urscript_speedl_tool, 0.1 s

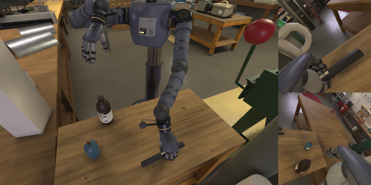R -195 283 591, 0 100 0, -39 0 -92, 96, tips 15 -12 123, 21 106 124, 4 106 125, -13 107 122, -28 104 102. L 112 663 282, -3 100 -3, -37 2 93, 21, tips 16 -27 125, 21 -63 126, 4 -62 126, -13 -62 121, -27 -59 109. Camera 699, -1 67 75, 100 2 0

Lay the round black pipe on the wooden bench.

speedl(in_tool([0.000, 0.000, 0.000, 0.00, 0.00, 0.00]), a=5) # right
rq_move(0) # right
set_thumb([0.000, 0.000, 0.000]) # right
set_index([0.000, 0.000, 0.000]) # right
set_middle([0.000, 0.000, 0.000]) # right
set_ring([0.000, 0.000, 0.000]) # right
set_little([0.000, 0.000, 0.000]) # right
speedl(in_tool([0.002, 0.000, -0.034, 0.00, 0.00, 0.00]), a=5) # left
rq_move(238) # left
set_thumb([0.000, 0.000, 0.000]) # left
set_index([0.000, 0.000, 0.000]) # left
set_middle([0.000, 0.000, 0.000]) # left
set_ring([0.000, 0.000, 0.000]) # left
set_little([0.000, 0.000, 0.000]) # left
